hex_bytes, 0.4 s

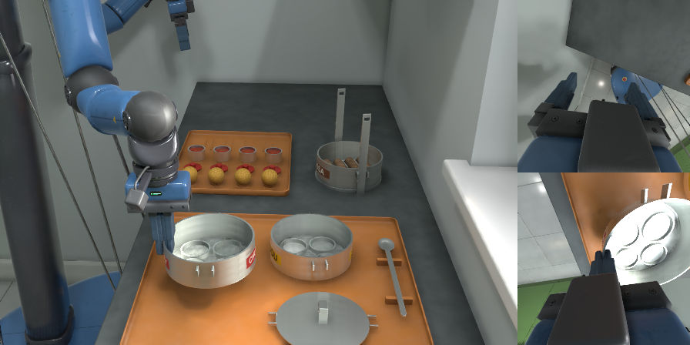R -149 572 867, 4 100 0, 100 -4 -1, 4. L -214 492 1819, 13 98 11, 14 9 -99, 94. Base. Camera 1494, 0 45 89, 100 0 0

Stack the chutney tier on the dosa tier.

C5A9DC74875480D780FFF800800800800800800000800800800
